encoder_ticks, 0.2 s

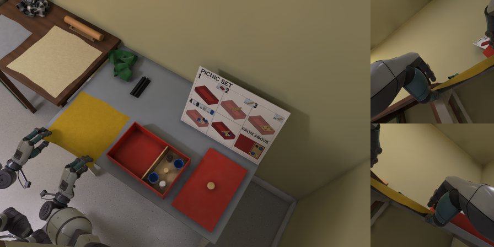R joints 41 44 -105 102 -81 -97 123, 468 -149 14, 93 0 -37, 37 0 93, 22, tips 21 24 154, 30 66 155, 6 67 155. L joints 40 38 -105 103 -80 -98 118, 459 86 16, 92 -1 -38, -38 -1 -92, 28, tips 21 -24 153, 30 -74 155, 6 -70 155. Torso joints 554. Base. Camera 327 -746 1287, 38 23 -90, 54 -84 1
2510,2546,848,3214,1132,945,3450,22,21,24,154,30,66,155,6,67,155,2498,2482,856,3215,1141,937,3393,28,21,-24,153,30,-74,155,6,-70,155,554,0,0,2048

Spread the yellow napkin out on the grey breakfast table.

2511,2549,849,3221,1131,946,3446,16,21,24,154,30,61,155,6,61,155,2499,2485,857,3224,1140,937,3388,24,21,-23,153,30,-69,155,6,-64,155,554,0,0,2048
